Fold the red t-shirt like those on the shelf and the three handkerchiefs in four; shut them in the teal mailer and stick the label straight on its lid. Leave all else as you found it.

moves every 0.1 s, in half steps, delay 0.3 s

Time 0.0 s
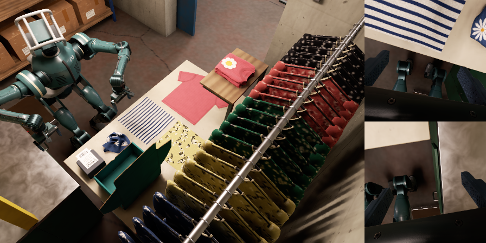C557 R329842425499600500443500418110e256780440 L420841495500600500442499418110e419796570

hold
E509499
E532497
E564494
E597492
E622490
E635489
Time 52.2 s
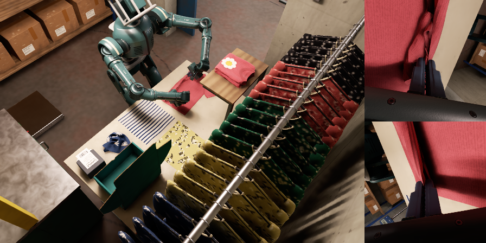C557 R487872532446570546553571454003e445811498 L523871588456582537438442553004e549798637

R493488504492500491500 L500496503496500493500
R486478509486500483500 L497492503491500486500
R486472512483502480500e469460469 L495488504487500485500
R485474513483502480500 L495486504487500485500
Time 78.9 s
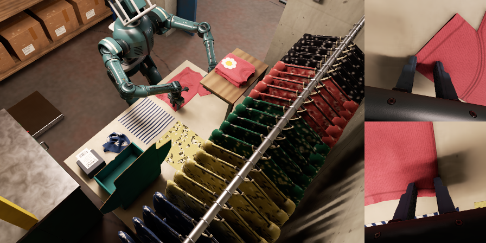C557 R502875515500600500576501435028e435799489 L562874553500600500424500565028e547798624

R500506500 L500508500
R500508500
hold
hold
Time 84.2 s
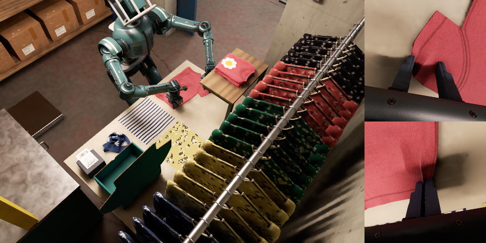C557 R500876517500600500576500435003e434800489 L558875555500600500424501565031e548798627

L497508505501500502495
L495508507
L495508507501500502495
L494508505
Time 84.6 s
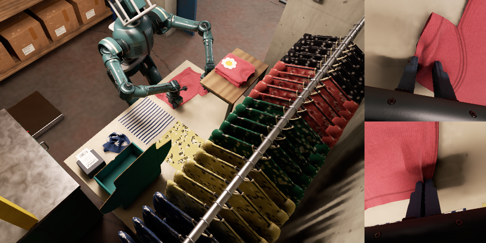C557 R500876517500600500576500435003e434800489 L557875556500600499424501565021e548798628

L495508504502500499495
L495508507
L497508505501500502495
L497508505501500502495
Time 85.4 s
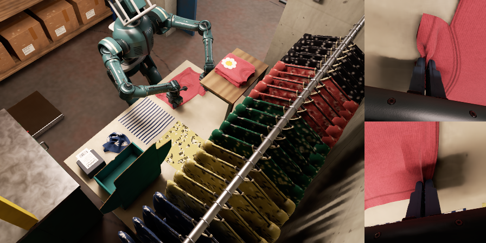C557 R500876517500600500576500435003e434800489 L556875557500600499424501565004e548798630

hold
hold
L498508501
hold
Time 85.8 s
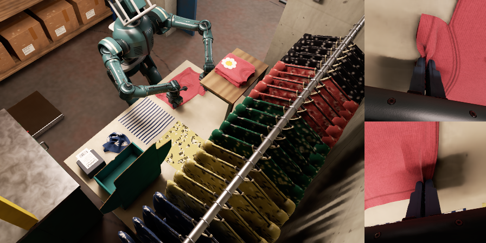C557 R500876517500600500576500435003e434800489 L555875557500600499424501565004e548798630

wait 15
R497500500 L495492507503500500500
R494492500 L491474511
R493488501 L486464512
R495486504 L482462513
R495488504 L482464515501500502500
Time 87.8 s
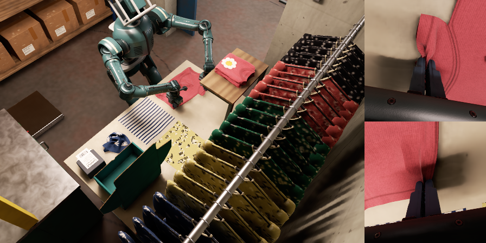C557 R500876517500600500576500435003e433799488 L555873558500600500424500565004e549796631

R495490504 L482466515
R495492504499500498500 L480470517500500500500
R495492504496500495500 L477474519497500497500
R494492505495500494500 L475476523497500497500
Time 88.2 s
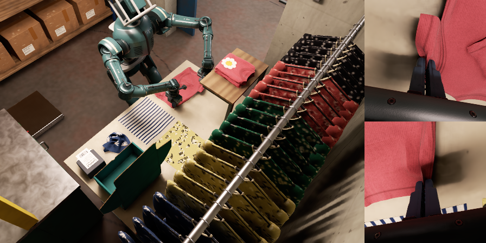C557 R498873518500600500576500435003e433798488 L551865561500600501424499565004e549792635

R494494505494500492500 L474478522497500497500
R494494505492500491500 L474482522496500495500e499482524
R494494505491500489500 L472484523495500494500
R494496505488500486500 L472490523492500491500
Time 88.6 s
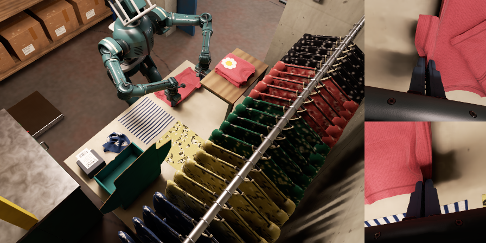C557 R497871519503600497576496435003e431797487 L546859566502600499424502565004e550790641

R494498505487500485500 L472498523488500486500
R494500505486500483500 L472502523487500485500
R492500506486500483500 L472502523487500485500
R494500505483500483500 L474508522487500485500
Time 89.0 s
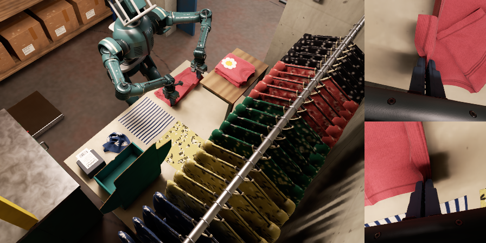C557 R496870520512599489575484436003e428796486 L540856571508599493424510565004e549787648

R493502504483500483500e499498498 L474512522487500485500
R494504505485500482500 L474516522487500485500
R494504505485502482500 L476518521487500485500
R494504505485502482500 L479522518487500485500
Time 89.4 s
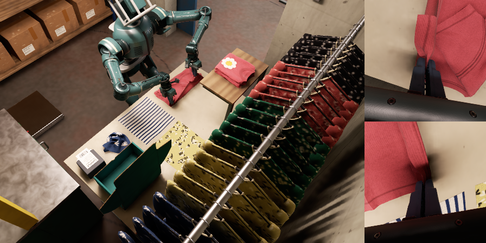C557 R494870521525594478572467439003e427796486 L534857576520597484427526563004e549788655

R494504505485500482500 L480524520487500485500e501516510
R494506505485500482500 L482526515488500486500e501516502
R494508505485500482500 L485530513488500486500
R495508504485500482500 L486534512488500486500
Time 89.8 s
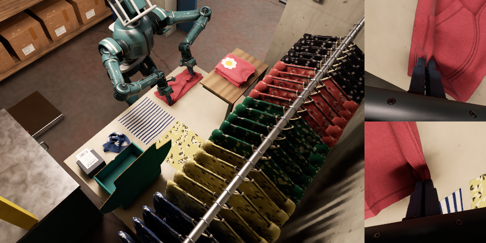C557 R493871522538587467566450444003e428798486 L529862580531592474431540560004e549792658

R495506504486500483500 L486530512488500486500
R497504503491500489500 L491518508492500491500
hold
hold
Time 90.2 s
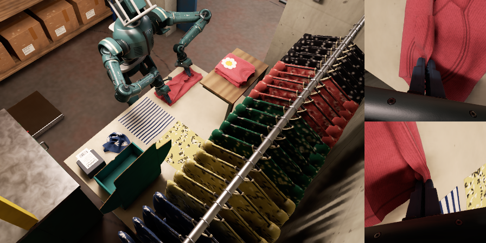C557 R492872523549576458558435451003e430803487 L525869584540585466435552555004e549799657

hold
hold
hold
hold
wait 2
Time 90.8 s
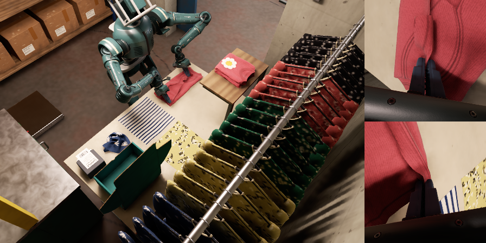C557 R492873524551574456556432452003e430803487 L525870584542583464437555554004e549800657

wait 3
R497498503499500498500 L498500501504500505500
R492498506 L496498501506500508500
R489500509 L494498502
R491502508500500500513 L494502505501500502512
R494502505 L495502504
L498498501
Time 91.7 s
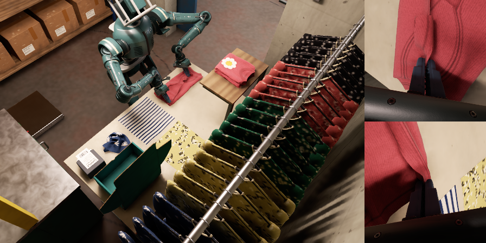C557 R491872524552573455556432453003e430804487 L524870584539586467435552556004e549799657

R500498500
R498496501501500502500 L498496501
R494488505506500508500 L495488504505500506500
R489480509512500514500 L494478505510500512500
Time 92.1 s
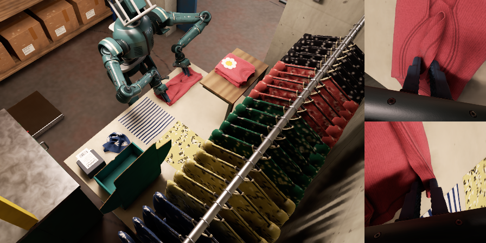C557 R489873525552573455556432453016e430804487 L523870585539586467435551556016e549799657

R488472507518500521500e487456490 L501470502515500518500
R494468502522500526500e483450489 L512468493519500523500
R512468490523500528500 L528470474521500524500
R529474475525498529500 L542478460521500524500
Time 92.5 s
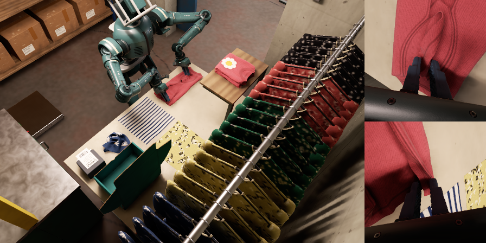C557 R488869527546580460561439449016e428799486 L522866586534590472432544558016e549794658

R541484465525498529500 L552492451521500524500
R546494461525500529500 L554504449521500524500
R540504466525500529500 L540512458519500523500
R529508478522500526500 L527512470517500520500
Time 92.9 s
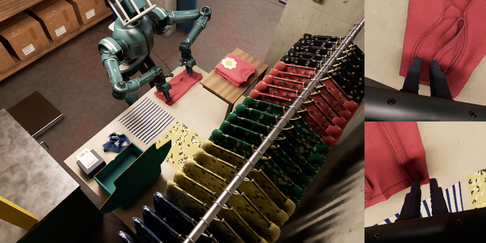C557 R492863523528593476571463440016e426791485 L530860579517598486426522563016e549789653

R515506490513500515500 L513506484510500512500e500496472
Le499494490
hold
hold
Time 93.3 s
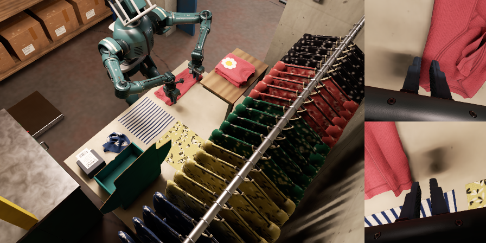C557 R500863517509599492576489435016e430793487 L538863571500600500424500565016e550789643

R499502498500500500500
hold
R496494495503500503500 L492506509503500503484
R488484486506500508500 L480516522508500509500
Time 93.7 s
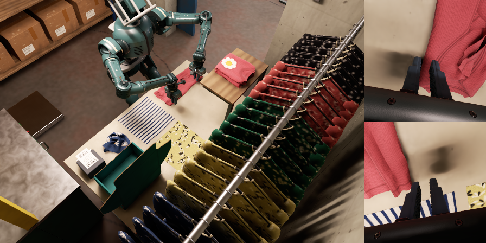C557 R500864517508599493576489436016e430793487 L538862571500600500424500565016e550789643

R482476481509500511500 L472522529512500514500
R480476480509500511500 L472522529512500514500
R482478481506500508500 L477522522509500511500
R481480484 L488520513505500506500
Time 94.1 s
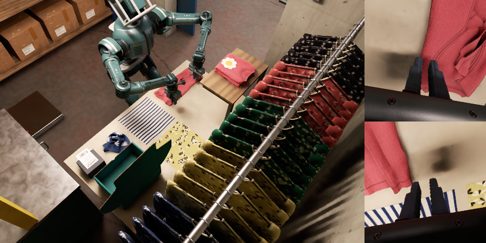C557 R498861515504600496576494435016e428792486 L535865574495600504424494565003e550791643

R484480487 L492516506504500505500
R484480487 L495516504503500503500
R479482484 L491512508503500503500
R473486478e469488492 L482506513
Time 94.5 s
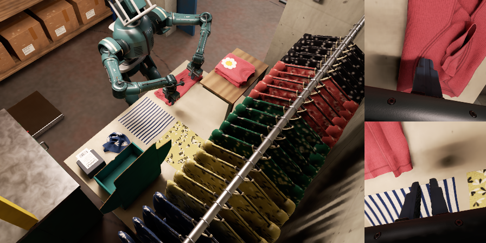C557 R494857511500600500576500435016e424790484 L531869578488599510425485564000e550793643

R470490473e464486491 L477502517
R468490472e461492491 L477500519
R470490470 L477500519
R469488469 L476500518
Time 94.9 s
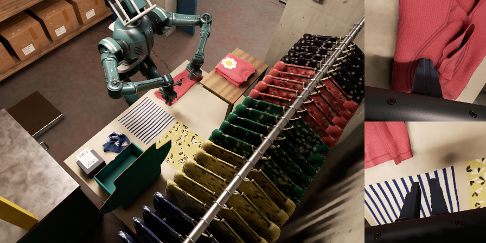C557 R489853507500600500576500435016e417788483 L528871580487598511425482564000e550794645

R469488469 L474500519e499494508
R468490472 L476500521
R468492472 L477500519499500498500
R467492473 L479500518497500497500
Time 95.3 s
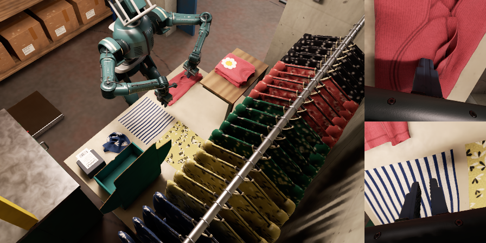C557 R482851500500600500576500435016e409787481 L523871584487598511425483564000e550794647

R465494474 L480500517497500497500
R465494474 L480500517496500495500
R464494473 L480500517496500495500
R464496473 L482500515496500495500
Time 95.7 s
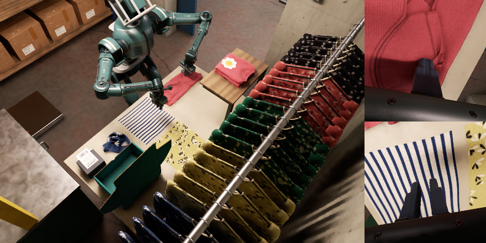C557 R475849494500600500576500435016e400788480 L518871588488599510425485564000e550794650

R465496474 L482502515496500495500
R465494474 L480502517496500495500
R462494474 L480494514496496495500
R461494475 L482484507496490495500
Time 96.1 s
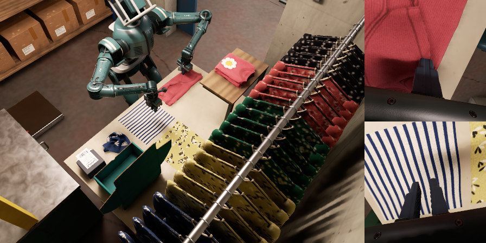C557 R467848488500600501576500435016e391788481 L513871592492599507424489564000e549794653

R458492478 L486470496495480494500
R455488478 L490456488495470491500e501476492
R458488481e459496511 L489456481496466493540e502472480
R464492486498500501500 L487466472496464495500e500476466
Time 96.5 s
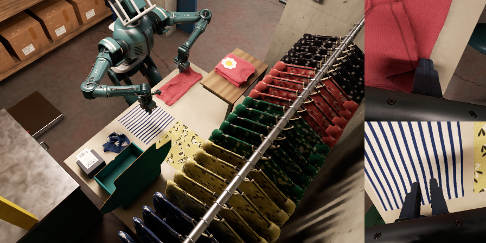C557 R458846483500600501576500435016e382789482 L509869594495600503420494560000e549793654

R477494491 L485480463499464498500e502488456
R486498496 L484492453500464500500
R492498499 L483498449500464500500
R492496499 L482500450500462500500
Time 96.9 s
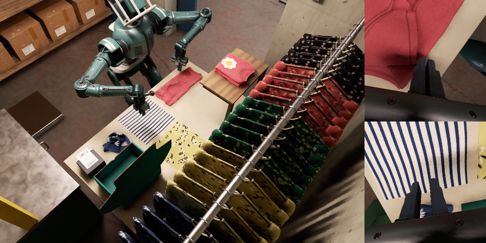C557 R450844479500600500576500435016e375789484 L507861589500600500407500538012e549788647

R492496499 L482500450500462500500
R492498499 L482500450500464500500
R493498498 L482500450500464500500
R493498498 L482500450499464498500
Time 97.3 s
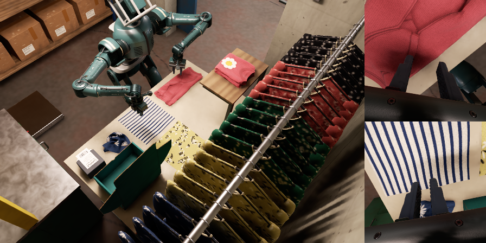C557 R448843479500600500576500435016e373789484 L503860578500600500401500510040e549789634

R493498501 L482500450499464498500
R493496501 L482500447498462501500e483498449
R492496499 L482500447498462501500
R492498499 L482500450500464500500
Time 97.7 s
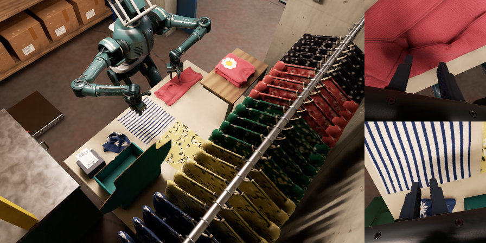C557 R446843479500600500576500435016e371790485 L498860567501600500402501483040e546790621

R492498499 L482500450500464500500
R492498499 L482500450499464498500
R493498501 L480504451497466500500
R494498500 L480510454498470501500
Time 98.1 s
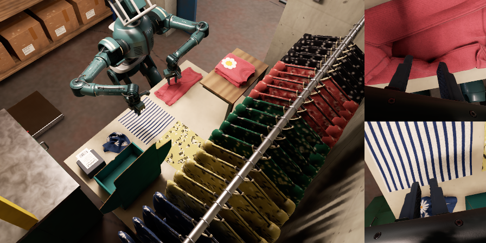C557 R444842479500600500576500435016e370790486 L494860556500600501410500456040e541790610

L480518457500474500500
L478526458500480500500
L476530460500482500500e473516462
L478532461499482498500e472514464
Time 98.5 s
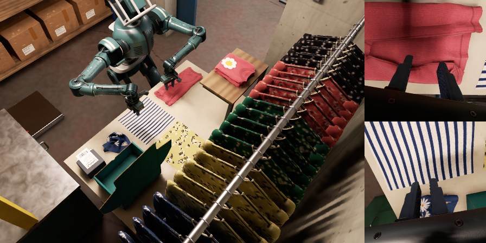C557 R443842479500600500576500435016e369790486 L490862545500600500424500435040e536792601

L483524470497486500500
L491512486
hold
hold
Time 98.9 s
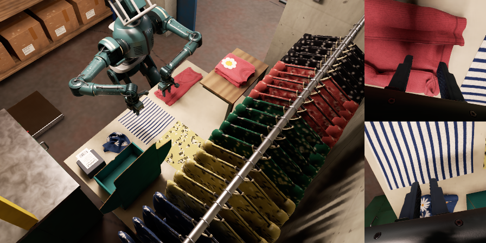C557 R443842479500600500576500435016e369790486 L485868537500600500434501425040e530796594

hold
L500508500
L498522501502502499500
L497526500
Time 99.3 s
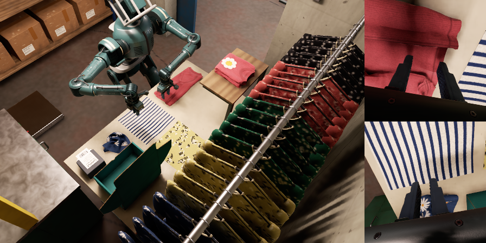C557 R443841479500600500576500435016e369790486 L484869536500600500435500424040e530796593

L497518500
L500510500
L500506500
L500506500
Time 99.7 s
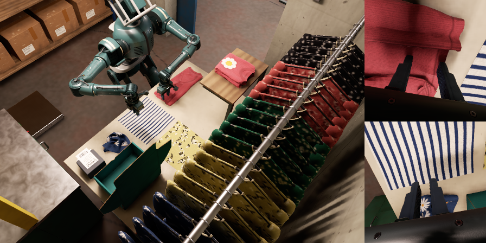C557 R443842479500600500576500435016e369790486 L484873536500600500435501424040e529799593

L500506500
L500506500
L500506500
hold
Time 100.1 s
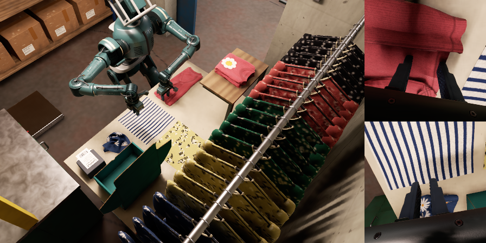C557 R443842479500600500576500435016e369790486 L484874536500600500435500424040e529799593

L501506502
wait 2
L501506502501500502494
L503506503
L505504506502500499493
L505506506
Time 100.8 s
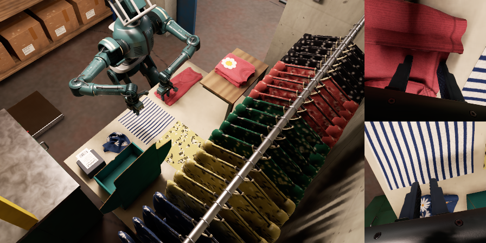C557 R443842479500600500576500435016e369790486 L484874536500600500435500424036e529800593

L505506506502500499495
L506506508
L505506506500500500495
L505506506
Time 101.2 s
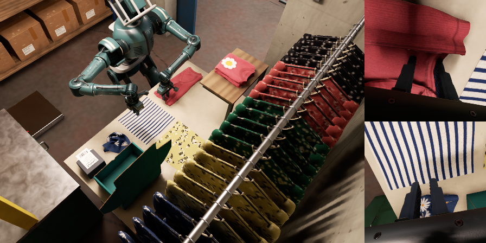C557 R443842479500600500576500435016e369790486 L484874537500600500435500424025e530800593

L505506506502500499494
L506506508
L506506508503500500495
L506506508
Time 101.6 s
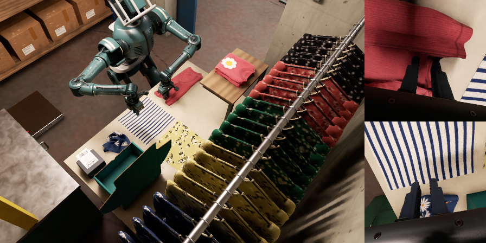C557 R443841479500600500576500435016e369790486 L485874537500600499435500424015e531800594

L505506506502500499495
L505506506502500499495
L504506505
L504506505
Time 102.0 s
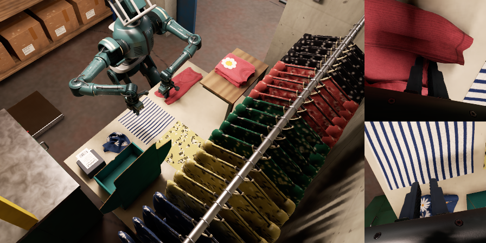C557 R443841479500600500576500435016e369790486 L486874538500600500434500424004e532799595

hold
L503506503500500500490
hold
hold
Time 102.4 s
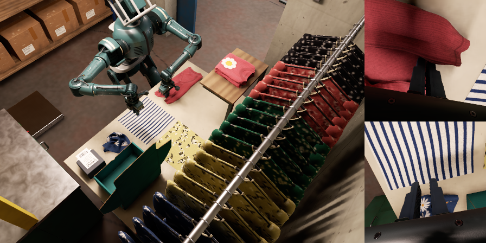C557 R443842479500600500576500435016e369790486 L486874539500600500434500424004e532799596

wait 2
L508486509502498499500
L513466515
L514456517
L513456518503500500500
